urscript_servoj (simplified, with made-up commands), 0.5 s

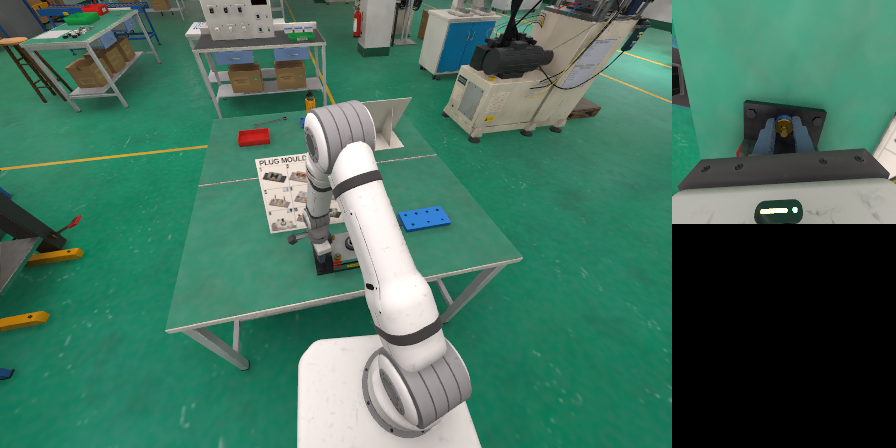R joints -20 46 115 -1 18 91, 498 161 831, 0 0 -100, 94 34 0, 24. Torso joints 574. Base. Camera 0 144 1601, 64 -5 -76, -8 -100 0
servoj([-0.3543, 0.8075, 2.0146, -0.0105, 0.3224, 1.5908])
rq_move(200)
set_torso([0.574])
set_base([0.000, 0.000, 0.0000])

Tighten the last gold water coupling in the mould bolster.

servoj([-0.3526, 0.8123, 2.0084, -0.0052, 0.3253, 2.7152])
rq_move(255)
